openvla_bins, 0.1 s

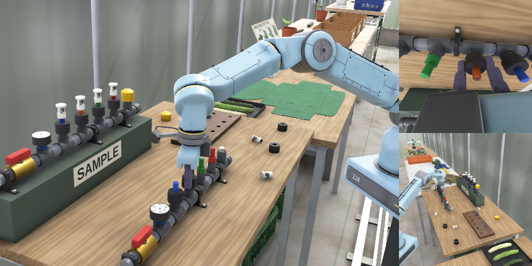R -22 100 1048, -5 93 37, -12 36 -92, 32. Base. Camera 571, 5 -93 -37

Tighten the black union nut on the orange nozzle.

129 128 127 127 141 133 85 128 128 128
